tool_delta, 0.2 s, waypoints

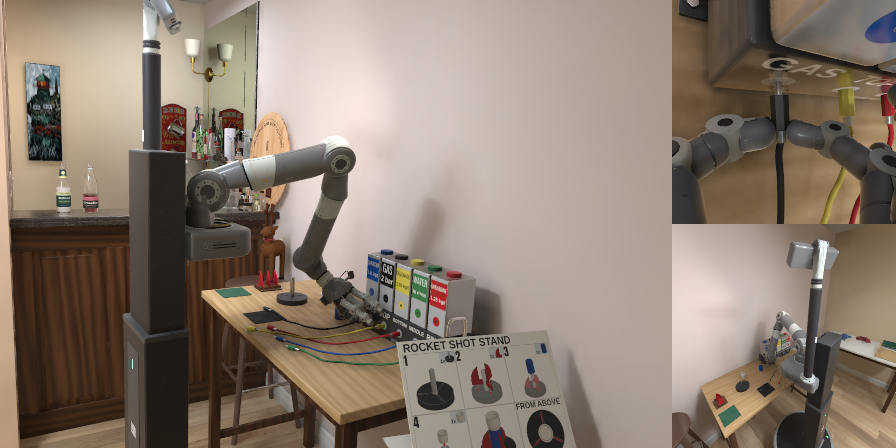R 116 582 1699, 70 70 -13, 37 -51 -78, 8, tips 0 -19 159, 30 93 177, 0 12 161, -30 93 177. Base. Camera 622, 1 15 99, 100 -5 0

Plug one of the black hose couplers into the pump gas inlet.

R507500500500510500492t500520486i500501500m500472481r500500500 B500500500
